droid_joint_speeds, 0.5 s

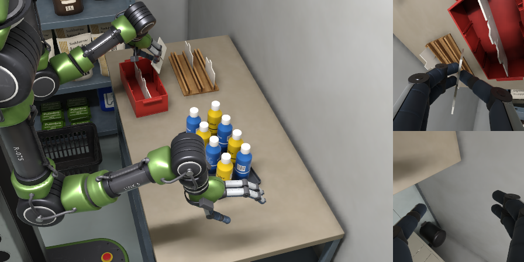R joints 9 -6 124 0 -106 -1, 524 -288 238, 78 -11 -62, 61 -9 78, 100, tips 0 -59 146, 12 58 147, -12 58 147. L joints 19 -10 122 -34 -109 -49, 416 406 191, 46 24 -85, -81 50 -30, 0, tips 0 8 145, 12 -7 147, -12 -8 146. Torso joints 800. Base. Camera 249 -890 1153, 17 68 -71, 98 -22 3

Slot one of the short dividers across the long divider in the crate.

[0.00, 0.00, 0.00, 0.00, 0.00, 0.00, 0.21, 0.000, 0.000, 0.000, 0.000, 0.000, 0.000, 0.000, 0.000, 0.000, -0.07, -0.16, 0.11, -0.16, 0.39, -1.40, 1.00, 0.000, 0.000, 0.000, 0.000, 0.000, 0.000, 0.000, 0.000, 0.000, 0.000, 0.000, 0.000, 0.000]
